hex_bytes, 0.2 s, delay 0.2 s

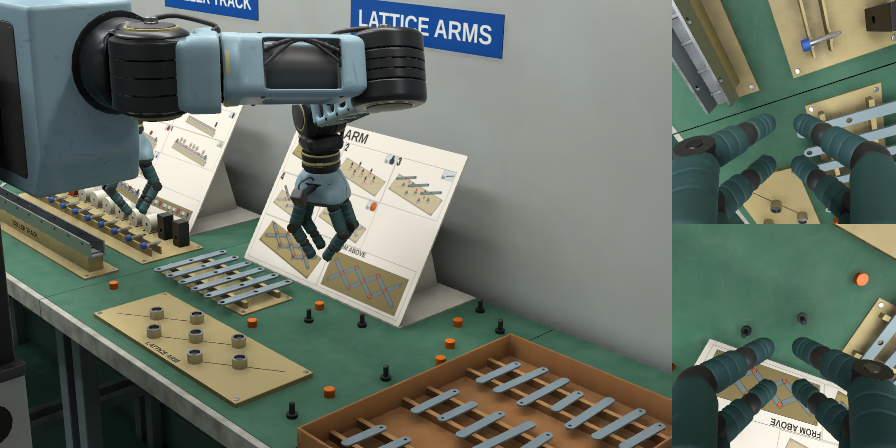R -16 524 1432, 3 100 7, -91 0 41, 12, tips 19 -14 131, 19 14 131, -19 14 131, -19 -14 131. L -368 535 1675, 4 99 -10, 93 0 37, 12, tips 19 14 131, 19 -14 130, -19 -14 130, -19 14 130. Base. Camera 662, 0 32 95, 100 -1 0

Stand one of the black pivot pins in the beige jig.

7C986B9447F27EA7A2E0380080080080080080080080080080080080080F7917EE7D37E067BDDC800800800800800800800800800800800800800800800
